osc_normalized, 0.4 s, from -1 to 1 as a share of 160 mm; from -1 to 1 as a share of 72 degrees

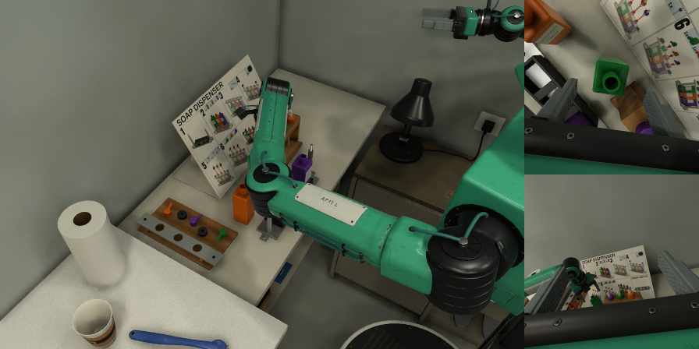R 499 -388 531, 89 46 -7, 43 -87 -22, 110. L 732 20 177, 13 16 -98, 82 -57 2, 82. Base. Camera 50 748 1136, 46 -50 -74, -73 -68 1

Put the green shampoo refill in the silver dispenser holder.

[0.002, -0.001, -0.001, 0.000, 0.000, 0.000, -1.00, 0.023, 0.032, -0.328, 0.010, 0.002, 0.001, -0.49, 0.000, 0.000, 0.000]
